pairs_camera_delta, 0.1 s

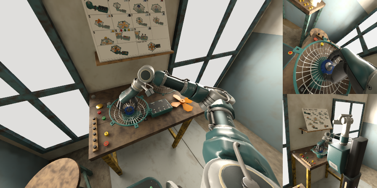R -67 85 521, 3 75 66, -96 20 -18, 45, tips 14 16 124, 24 76 125, 6 76 125, -10 40 63, -21 40 57. Base. Head -21 43. Camera 498, -2 -75 -66

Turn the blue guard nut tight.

position x=-1 y=+3 z=+0 rotation rx=+0.8 ry=+20.7 rz=+18.7 grip=-15 thumb thumb_x=+3 thumb_y=+17 thumb_z=-3 index index_x=-1 index_y=-8 index_z=-1 middle middle_x=+0 middle_y=-8 middle_z=-2 ring ring_x=+0 ring_y=+0 ring_z=-3 little little_x=+0 little_y=+0 little_z=-2 | base forward=+0 left=+0 turn_left=+0.0
